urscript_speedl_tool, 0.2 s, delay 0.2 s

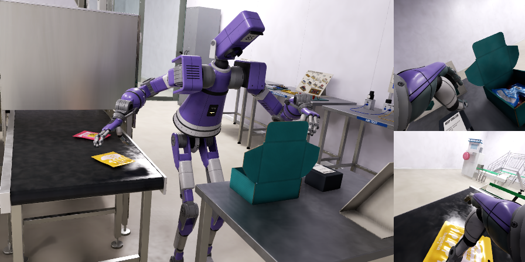R -333 529 1560, 23 92 -32, -62 -11 -78, 96, tips 15 -36 107, 21 130 107, 4 130 108, -13 131 104. L 536 378 1548, -13 87 -48, -26 44 86, 39, tips 15 -20 124, 24 -74 125, 6 -74 125, -10 -40 66. Base. Camera 612, 2 26 97, 100 -9 0

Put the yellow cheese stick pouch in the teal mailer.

speedl(in_tool([-0.029, -0.020, -0.002, 0.03, 0.09, 0.06]), a=5) # right
rq_move(0) # right
set_thumb([0.000, 0.000, 0.000]) # right
set_index([0.000, 0.000, 0.000]) # right
set_middle([0.000, 0.000, 0.000]) # right
set_ring([0.000, 0.000, 0.000]) # right
speedl(in_tool([0.000, 0.000, 0.000, 0.00, 0.00, 0.00]), a=5) # left
rq_move(151) # left
set_thumb([0.000, 0.000, 0.000]) # left
set_index([0.000, 0.000, 0.000]) # left
set_middle([0.000, 0.000, 0.000]) # left
set_ring([0.000, 0.000, 0.000]) # left
set_base([0.000, 0.000, 0.00])
